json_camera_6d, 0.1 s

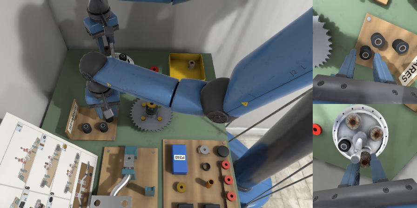R -179 -201 764, -4 56 83, -81 47 -35, 27. L -164 30 727, -4 56 83, -99 12 -12, 38. Base. Camera 676, 4 -56 -83
{"right": {"position": [-0.179, -0.201, 0.764], "rotation": [0.589, 0.683, -0.432, -0.807, 0.473, -0.353], "gripper": 0.027}, "left": {"position": [-0.164, 0.030, 0.727], "rotation": [0.168, 0.821, -0.546, -0.985, 0.119, -0.124], "gripper": 0.038}, "base": [0.000, 0.000, 0.000]}

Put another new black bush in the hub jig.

{"right": {"position": [-0.179, -0.201, 0.764], "rotation": [0.589, 0.683, -0.432, -0.807, 0.473, -0.353], "gripper": 0.017}, "left": {"position": [-0.164, 0.032, 0.730], "rotation": [0.168, 0.821, -0.546, -0.985, 0.119, -0.124], "gripper": 0.038}, "base": [0.000, 0.000, 0.000]}
